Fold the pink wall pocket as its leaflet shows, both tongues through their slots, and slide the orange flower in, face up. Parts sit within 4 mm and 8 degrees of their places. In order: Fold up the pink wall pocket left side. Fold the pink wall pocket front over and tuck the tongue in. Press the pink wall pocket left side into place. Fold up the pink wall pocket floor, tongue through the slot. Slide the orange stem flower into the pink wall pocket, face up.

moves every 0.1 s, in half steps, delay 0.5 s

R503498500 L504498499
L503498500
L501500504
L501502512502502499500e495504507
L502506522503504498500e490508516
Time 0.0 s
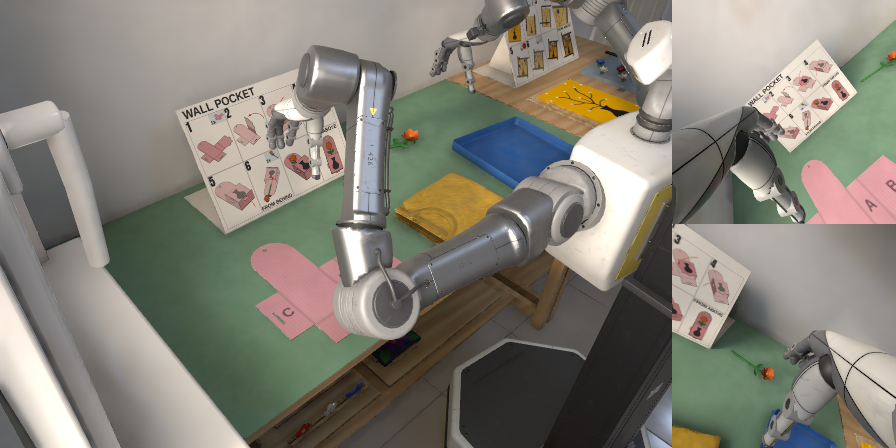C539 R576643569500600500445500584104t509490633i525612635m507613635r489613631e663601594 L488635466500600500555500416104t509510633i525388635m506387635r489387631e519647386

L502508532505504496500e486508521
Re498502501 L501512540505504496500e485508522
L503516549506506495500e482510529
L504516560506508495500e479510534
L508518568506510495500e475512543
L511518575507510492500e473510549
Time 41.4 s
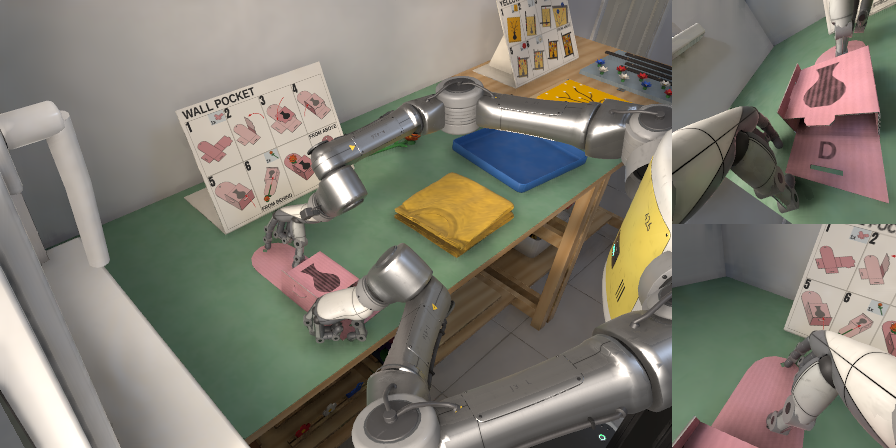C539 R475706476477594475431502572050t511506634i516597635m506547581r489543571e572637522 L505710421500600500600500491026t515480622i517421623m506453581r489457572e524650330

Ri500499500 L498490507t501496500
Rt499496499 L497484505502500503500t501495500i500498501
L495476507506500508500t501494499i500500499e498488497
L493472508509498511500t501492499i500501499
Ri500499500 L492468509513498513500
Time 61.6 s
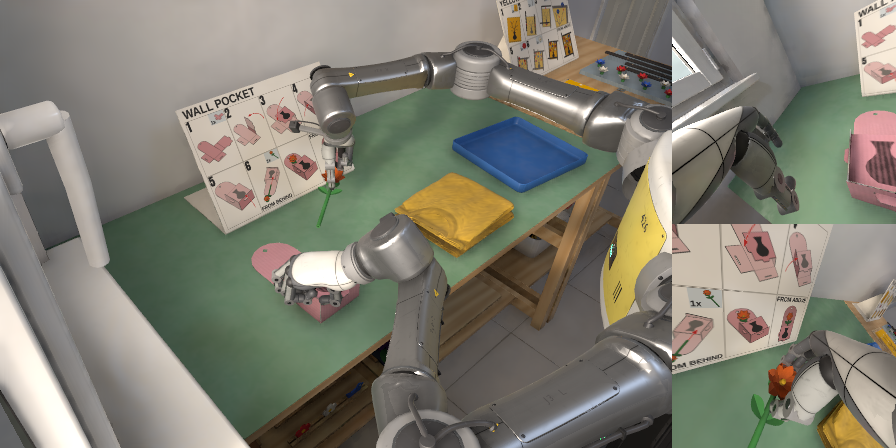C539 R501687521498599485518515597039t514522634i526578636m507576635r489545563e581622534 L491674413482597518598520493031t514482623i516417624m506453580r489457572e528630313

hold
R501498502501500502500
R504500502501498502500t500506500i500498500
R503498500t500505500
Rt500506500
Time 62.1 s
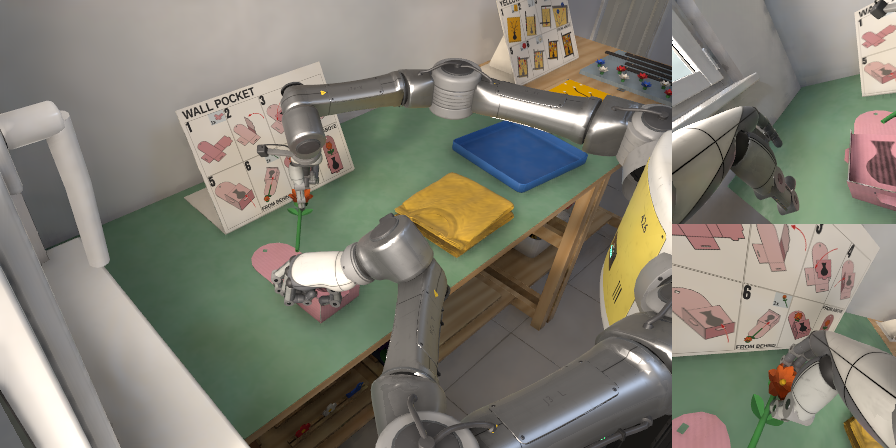C539 R484690506501599484500516599039t514521634i526578635m507576635r489545563e567624516 L491674413482597518598520493031t514482623i516417624m506453580r489457572e528630313

Rt500506499
Rt500506499
R502498503t500506499
R504500505t500505499i499497500
Rt500505499
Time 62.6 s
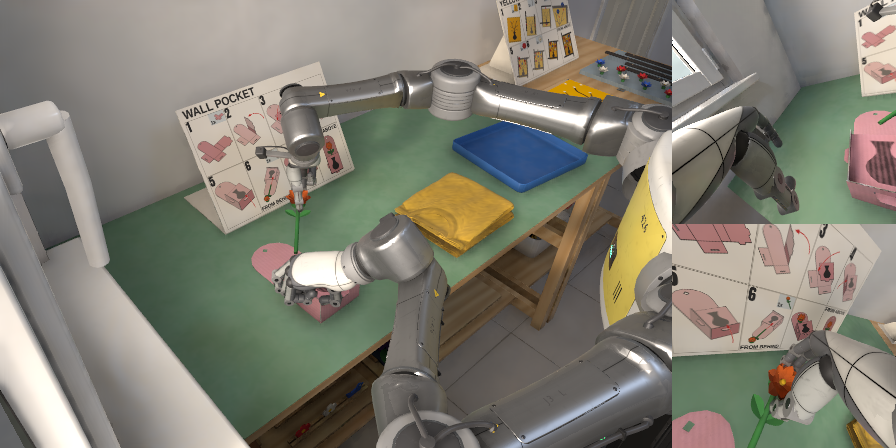C539 R483690506500599485499515599039t514522634i526578635m507576635r489545563e566624515 L491674413482597518598520493031t514482623i516417624m506453580r489457572e528630312

Rt500505499i499496499
Rt500505499
Rt500506499
R503504500500502500500t500506499
R503518500t499505499i500498500
R503536498500502500500t499505499
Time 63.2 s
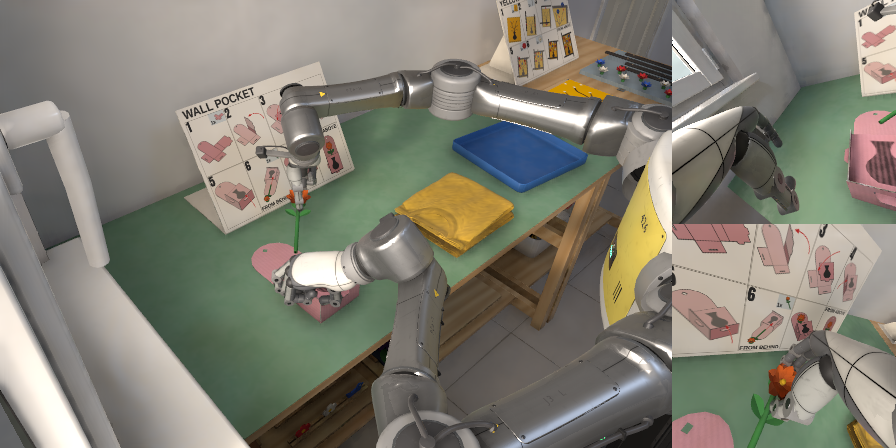C539 R484690506500599485499515599039t514522634i526579636m507576635r489545563e566624515 L491674413482597518598520493031t514482623i516417624m506453580r489457572e528630312

R501548489t499506500
R500546474500498500500t499506500i500497500
R498532458498492501500t499506499
R492518448500482503500t499505499
R491508446501472502500t499505499
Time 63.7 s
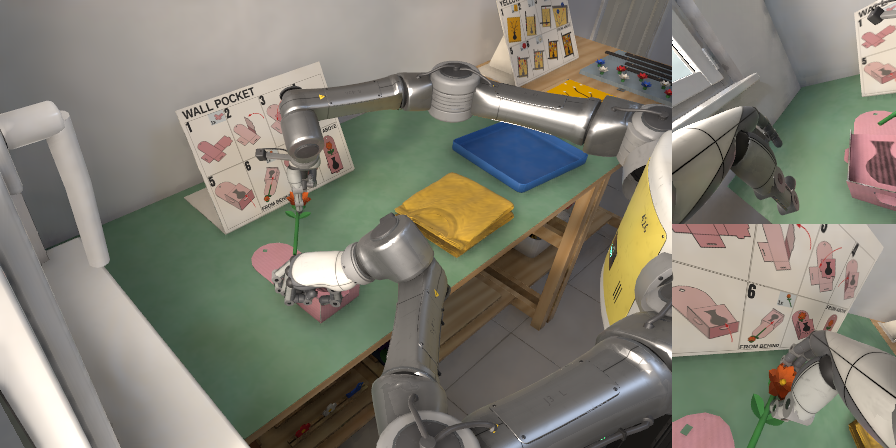C539 R484693506500599485500515599039t514522634i526578635m507576635r489545563e566625515 L491674413482597518598520493031t514482623i516417624m506453580r489457572e528630312

R488504449500466500500t499505499
R485500456500464500500t499505499
R486500460500464500500t499506499
R488500461498464501500t499506499
R488500461498464501500t499506499
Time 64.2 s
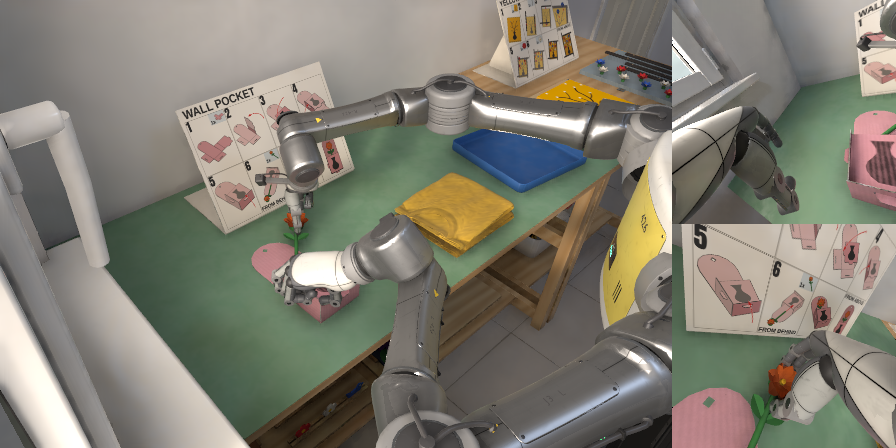C539 R482702497501599485492515598039t514522634i526578636m507576635r489545563e564630511 L491674413482597518598520493031t514482623i516417624m506453580r489457572e528630313

R485500461498464501500t499505499
R486502460500466500500t499505499
R488502461498468501500t499505499
R493502465500472503500t499506499
R499502470500476503500t499506499
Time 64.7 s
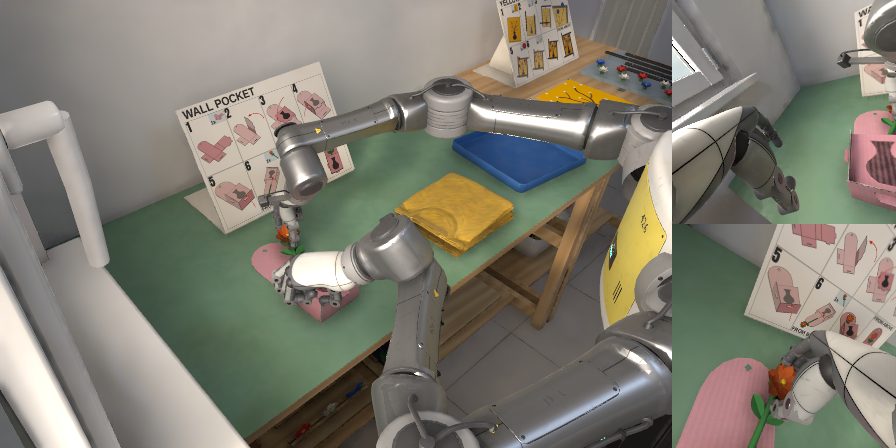C539 R478703486506599486461515591039t514522634i526578636m507576635r489545563e563630507 L491674413482597518598520493031t514482623i516417624m506453580r489457572e528630313

R506502475500482500500t499506499
R508500484500488500500t499505499
R507500489498494501500t499505499
Rt499505499
Rt499506499
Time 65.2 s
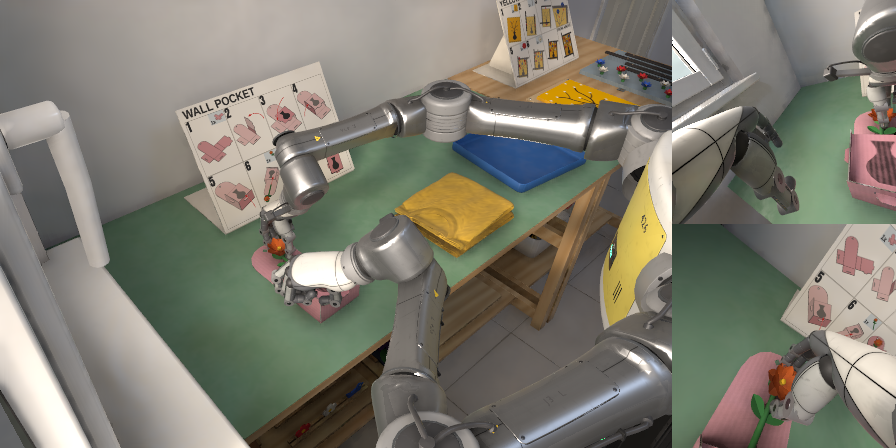C539 R474704476510599489437515576039t514522634i526578636m507576635r489545563e561631504 L491674413482597518598520493031t514482623i516417624m506453580r489457572e528630313

Rt499506499
Rt499506499
Rt499505499
Rt499505499
R501500502t499505499
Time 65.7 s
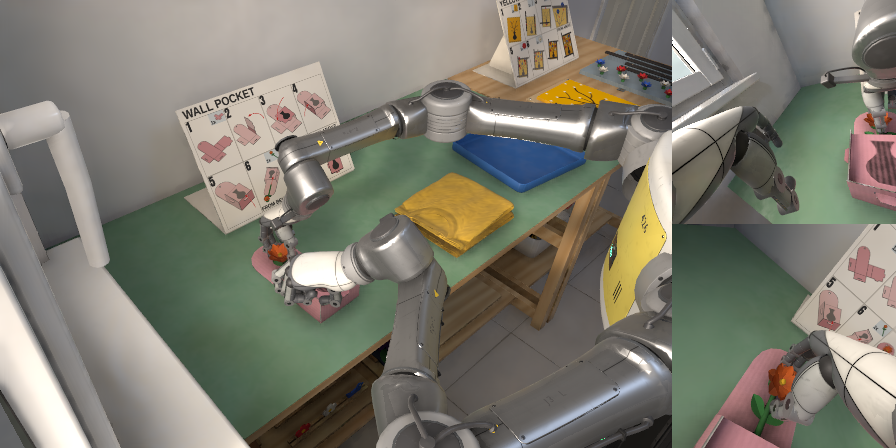C539 R475704473510599489432515571039t514522634i526578636m507576635r489545563e562631505 L491674413482597518598520493031t514482623i516417624m506453580r489457572e528630313

Rt499506499
R502500503500498500500t500503500i500498500
Rt500499500i500499500m500500501
R504496502500500500500i500501500m500501500
R503496500
Rt500499500i500502500m500502500
Rm500502500
Rt500497500i500503500m500503500
Rt500498500m500503500r500500501
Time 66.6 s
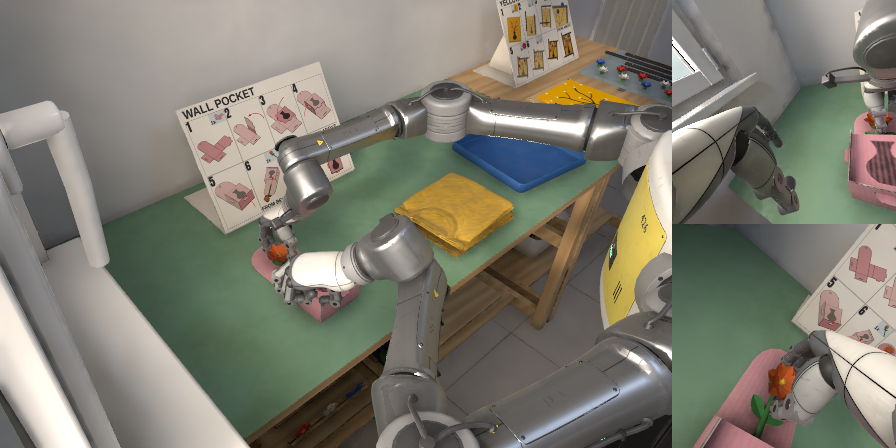C539 R475705473511599489431515571040t514521634i526579636m507576635r489545563e562631505 L491674413482597518598520493031t514482623i516417624m506453580r489457572e528630313

Rt500499500m500504500r500499504
Rt500501500i499500500r500499506
Rt500499500i499502500m500504500r500499505
Rt499497500i499504500m500505500r500500503
Rr500500502
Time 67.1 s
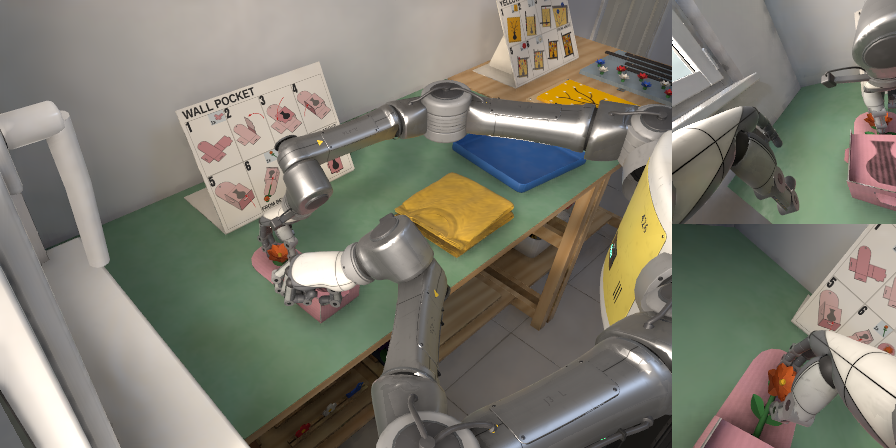C539 R475704473511599489431515571045t513519634i526581636m507578635r489545563e562631505 L491674413482597518598520493031t514482623i516417624m506453580r489457572e528630313

hold
hold
hold
R501496502t500497500i500503500m500503500
Rt499496500i500504500m500504500
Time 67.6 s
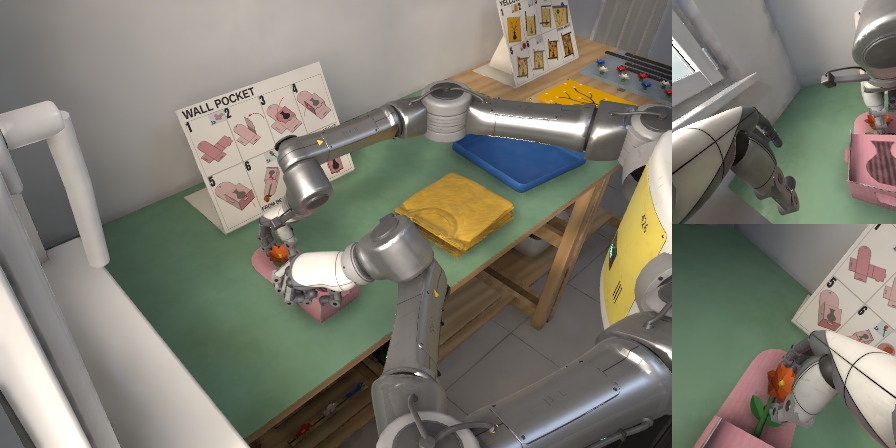C539 R475704473511599489431515571052t513517634i525585636m507585635r489544570e562631505 L491674413482597518598520493031t514482623i516417624m506453580r489457572e528630313

R500494503t500498500i500502500m500502500
R501496504t499496500i500503500m500503500
R499496506
R499496506
R500494503m500501500
R501494502
R502486503
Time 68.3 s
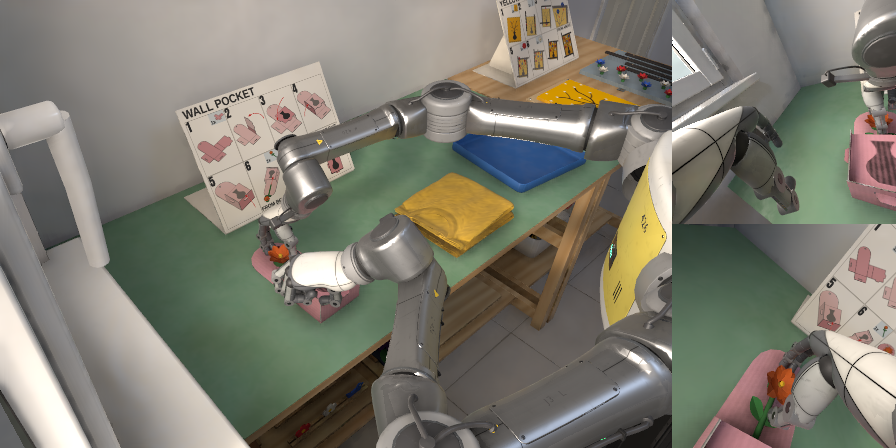C539 R475704473511599489431515571062t512512634i525590636m507590635r489544571e561631505 L491674413482597518598520493031t514482623i516417624m506453580r489457572e528630313

R502474503
R501456502
R503440500
R503428500
R504424502
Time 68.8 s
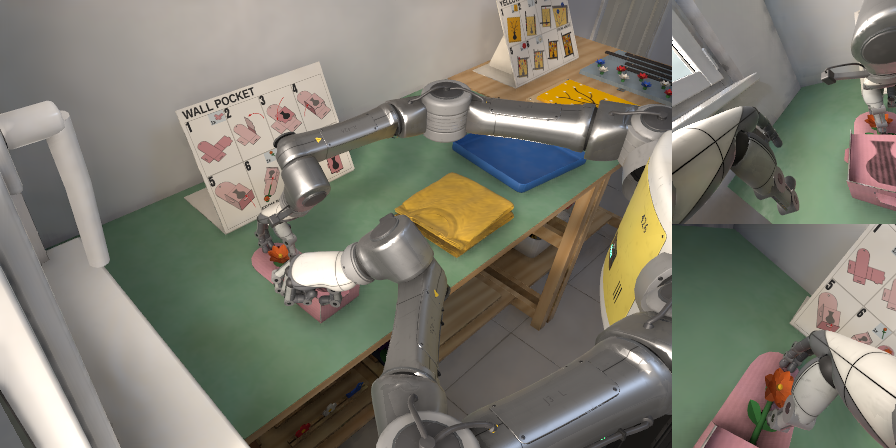C539 R474703474511599489431515571067t512509634i525592636m507592635r489544571e561631505 L491674413482597518598520493031t514482623i516417624m506453580r489457572e528630313

R511424501
R524422501
R542422502
R562426502
R568436502
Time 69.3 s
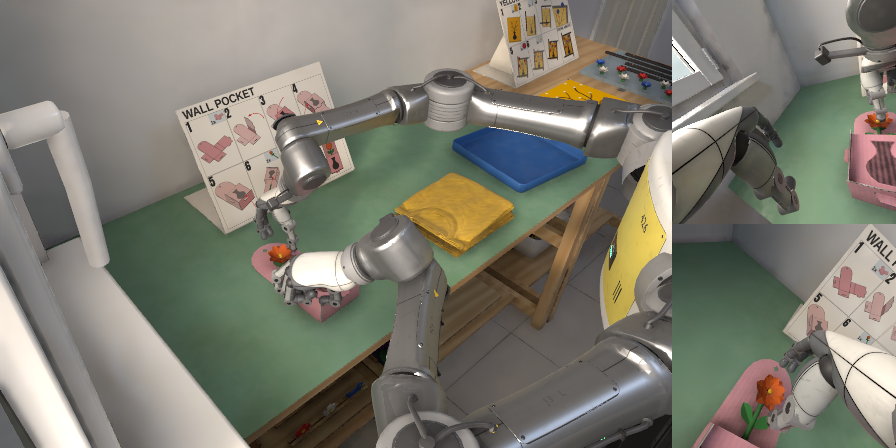C539 R474692474510599489431515571067t512509634i525592636m507592635r489544571e562624506 L491674413482597518598520493031t514482623i516417624m506453580r489457572e528630312

R560450501e522480534
R540466502
R518484501
R506496501
hold
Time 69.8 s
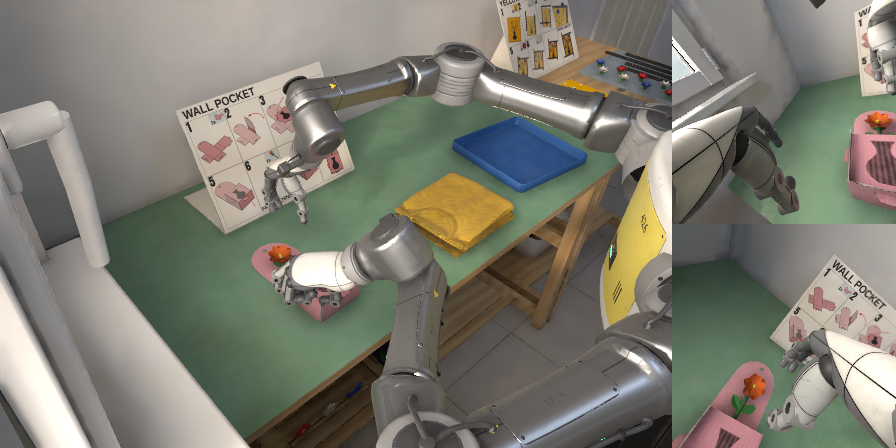C539 R481673474510599489431514571067t512509634i525592636m507593635r489544571e566613513 L491674413482597518598520493031t514482623i516417624m506453580r489457572e528630312

hold
hold
hold
hold
hold
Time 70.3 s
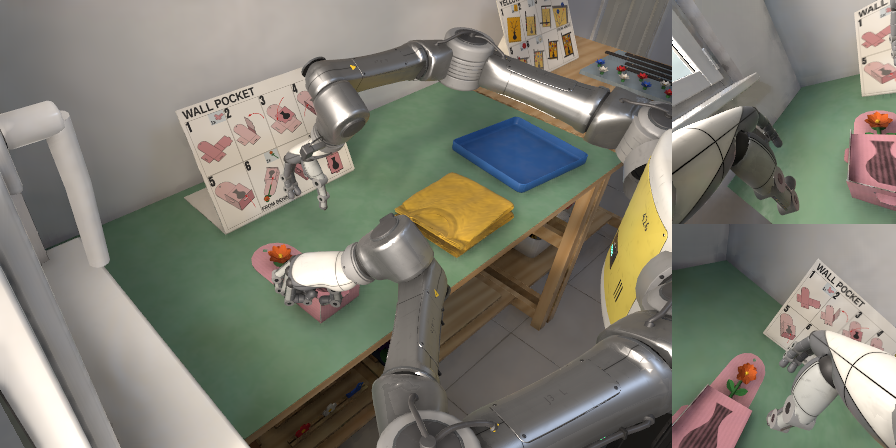C539 R490665475510599489431515571067t512509634i525592636m507593635r489544571e570609518 L491674413482597518598520493031t514482623i516417624m506453580r489457572e528630312

hold
hold
hold
hold
hold
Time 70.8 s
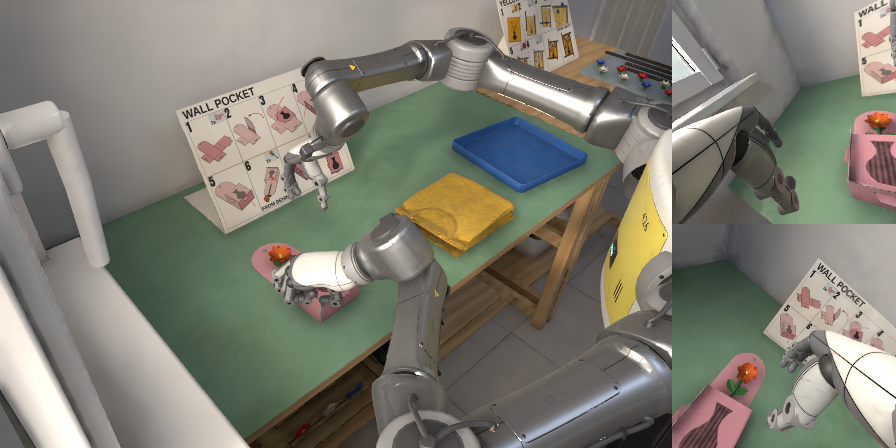C539 R490665474511599489431515571067t512509634i525592636m507593635r489544571e570609518 L491674413482597518598520493031t514482623i516417624m506453580r489457572e528630313

hold
hold
hold
hold
hold
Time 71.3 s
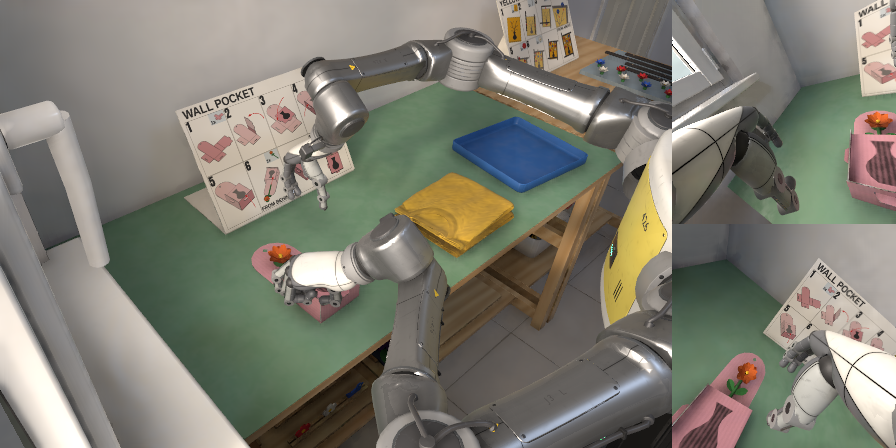C539 R490665474511599489431515571067t512509634i525592636m507593635r489544571e570609518 L491674413482597518598520493031t514482623i516417624m506453580r489457572e528630313

done
